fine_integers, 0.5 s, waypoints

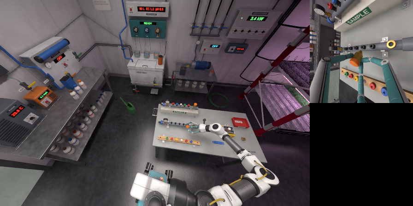R 581 -180 103, 18 66 -73, -38 -63 -68, 18, tips 0 -35 201, 3 2 197, -6 2 198. Base. Camera 50 11 1119, 58 18 -80, 30 -96 -1
58055,-17971,10325,-23180,5499,-333,1756,0,-3529,20068,311,205,19694,-621,201,19766,0,0,0

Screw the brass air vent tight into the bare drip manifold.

60463,-21328,11866,-19322,14732,4051,330,0,-2636,19884,-572,-1136,19055,-55,30,19578,2,60,0
